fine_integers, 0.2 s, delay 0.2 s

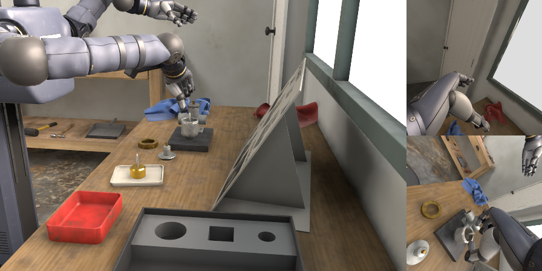R 536 -103 118, 29 17 -94, -30 95 8, 25, tips 16 18 108, 17 72 108, 6 44 74, -10 40 66, -22 39 59. L 489 242 346, 86 -15 -50, -29 -93 -23, 96, tips 15 12 123, 21 -106 124, 4 -106 125, -13 -107 122, -28 -104 102. Base. Camera 719 -1099 396, -12 94 -33, 99 13 1
53622,-10267,11842,-4143,27907,1883,2501,1630,1758,10757,1666,7166,10758,637,4353,7427,-1014,4036,6559,-2166,3869,5936,48889,24156,34606,-26138,5828,-15528,9600,1504,1197,12309,2111,-10565,12424,395,-10618,12530,-1256,-10691,12154,-2814,-10439,10221,0,0,0

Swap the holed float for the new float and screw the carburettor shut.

54544,-8465,11452,-3834,27206,1994,1554,1664,2406,10558,1775,6310,10594,638,4351,7320,-1017,4038,6459,-2102,3916,5837,48893,24171,34617,-26137,5825,-15537,9600,1501,1195,12310,2112,-10563,12425,394,-10616,12531,-1257,-10692,12153,-2815,-10437,10222,2,3,0
